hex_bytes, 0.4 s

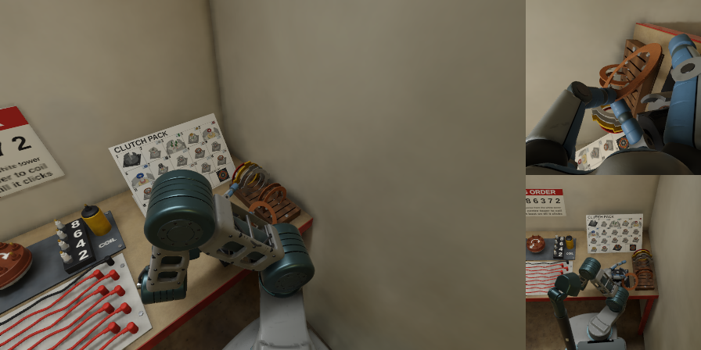R -48 566 476, 65 29 70, -64 71 30, 0, tips 0 -7 155, 98 0 155, 0 7 156, -100 0 155. Base. Camera 1566, 0 64 77, 100 0 0

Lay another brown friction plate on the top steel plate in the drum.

7DF92B68B8426204F6FFF80080080080080080080080080080E800809800800800
